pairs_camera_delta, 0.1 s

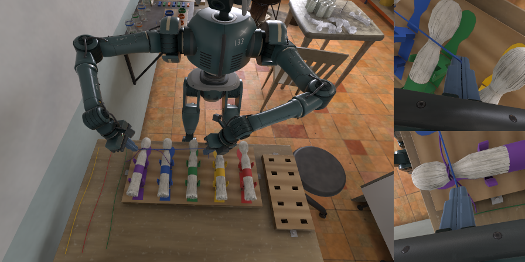R -251 69 779, 32 53 78, -9 84 -53, 0. L 39 83 784, -50 45 74, 85 6 53, 0. Base. Camera 771, 2 -56 -83

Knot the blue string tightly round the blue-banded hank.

R: position x=-2 y=+2 z=+2 rotation rx=-0.3 ry=-0.3 rz=+0.3 | L: position x=+8 y=+3 z=+4 rotation rx=+0.0 ry=+0.8 rz=-0.5 | base forward=+0 left=+0 turn_left=+0.0
